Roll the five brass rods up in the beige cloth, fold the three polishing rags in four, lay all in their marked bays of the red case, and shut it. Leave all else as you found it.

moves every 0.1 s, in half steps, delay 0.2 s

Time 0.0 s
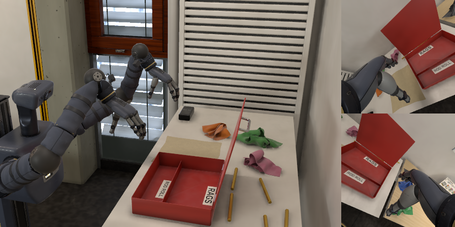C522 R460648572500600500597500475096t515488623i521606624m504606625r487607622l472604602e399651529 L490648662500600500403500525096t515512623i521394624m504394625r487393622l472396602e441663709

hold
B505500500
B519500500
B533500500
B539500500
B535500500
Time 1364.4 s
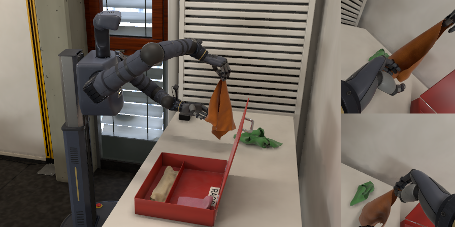C522 R562637704534594508590469470000t514544622i521554625m505553625r487548622l472551610e480594639 L542688706548524416413499450040t515481625i521426625m504425625r488425622l472423609e480696810

hold
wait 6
Lt500490500i500508500m500509500r500508500l500508500
Lt500487500i500511500m500512500r500512500l500512500
Lt500487500i500511500m500512500r500512500l500512500
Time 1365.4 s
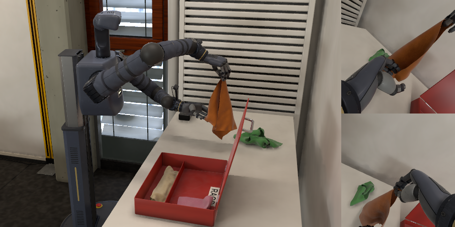C522 R562637704534594508590469470000t514544622i521554625m505553625r487548622l472551610e480594639 L542688706548524416413499450040t515480625i521426625m504426625r488425622l472423609e480696810

Li500509500m500508500r500508500l500508500
Lt501490497i500505499m500503499r500505500l500505500
Lt500498500i500502500m500503500l500503500
Lt501492498i500504499m500503499r500505500l500505500
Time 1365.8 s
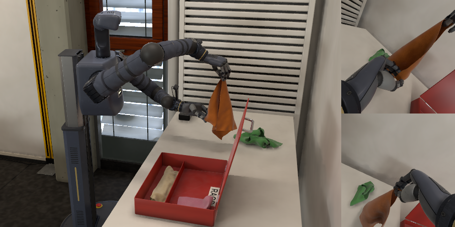C522 R562637704534594508590469470000t514544622i521554625m505553625r487548622l472551610e480594639 L542688706548524416413499450013t515467625i521439625m504439626r488439622l472437609e480696810

Lt502480491i499511496m500507497r500502500l500502500
Lt505465481i499520492m500511495
Lt504471484r500503500l500503500
Lt504476487i499515494m501506498
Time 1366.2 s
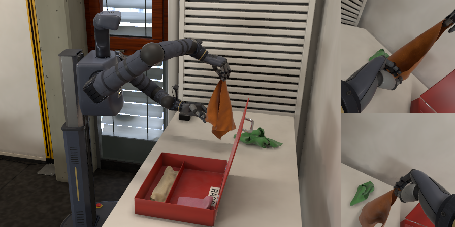C522 R562637704534594508590469470000t514544622i521554625m505553625r487548622l472551610e480594639 L542688706548524416413499450000t515457621i521443624m504444623r488443622l472441609e480696810

Lt504483491i497514494r500504500l500504500
Lt503489495i497512496m501505499r500503500l501503500
Lt502494498i498510497m500503500
Lt502498500i498508498m500502500
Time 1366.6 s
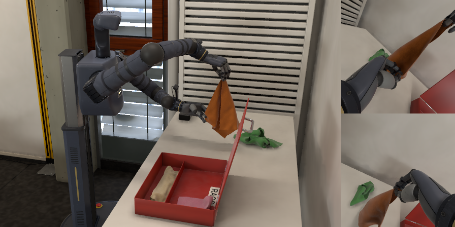C522 R562637704534594508590469470000t514544622i521554625m505553625r487548622l472551610e480594639 L542688706548524416413499450000t515450619i522443625m504445623r488446622l472444609e480696810

Lt501501501i498506498r500501500l500501500
Lt501503502i498505499m500501500r500502500l500501500
Lt501505502i499504499
Lt501506502i499503499m500499500l500501500
